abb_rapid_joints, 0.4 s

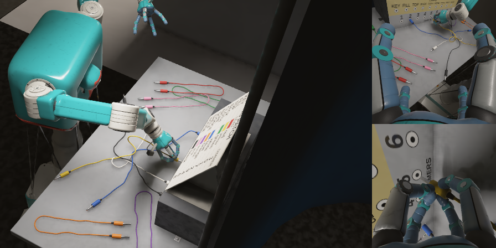R joints 102 31 -121 107 44 -66 -1, 533 -148 57, 70 -17 -70, -30 81 -50, 9, tips 0 -8 118, 17 0 122, 0 15 121, -4 0 116. L joints 80 136 -92 133 -4 50 -119, 292 350 298, 42 -82 -39, -23 -51 83, 126, tips 0 73 123, 73 0 123, 0 -73 123, -73 0 123. Torso joints 465. Base. Camera 590 -1265 1513, -2 67 -74, 98 18 13
T_ROB_R: MoveAbsJ [102.3,31.4,-120.6,106.6,43.8,-66.4,-1.0], vmax, fine, tool0;
T_ROB_R: g_MoveTo 8.8;
T_ROB_R: Set_thumb [0.0,-7.7,117.9];
T_ROB_R: Set_index [17.4,0.0,122.2];
T_ROB_R: Set_middle [0.0,14.6,121.5];
T_ROB_R: Set_ring [-3.6,0.0,115.8];
T_ROB_L: MoveAbsJ [79.7,136.0,-92.3,132.7,-3.5,49.8,-118.5], vmax, fine, tool0;
T_ROB_L: g_MoveTo 126.1;
T_ROB_L: Set_thumb [0.0,72.7,123.1];
T_ROB_L: Set_index [72.8,0.0,123.1];
T_ROB_L: Set_middle [0.0,-72.8,123.1];
T_ROB_L: Set_ring [-72.8,0.0,123.1];
Set_torso [465.4];
Set_base [0.0,0.0,0.0];

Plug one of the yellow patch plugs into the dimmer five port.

T_ROB_R: MoveAbsJ [101.8,31.6,-121.0,104.9,42.6,-65.4,-1.8], vmax, fine, tool0;
T_ROB_R: g_MoveTo 0.0;
T_ROB_R: Set_thumb [0.0,-1.9,114.4];
T_ROB_R: Set_index [-6.2,0.0,108.2];
T_ROB_R: Set_middle [0.0,-6.1,108.9];
T_ROB_R: Set_ring [4.2,0.0,110.8];
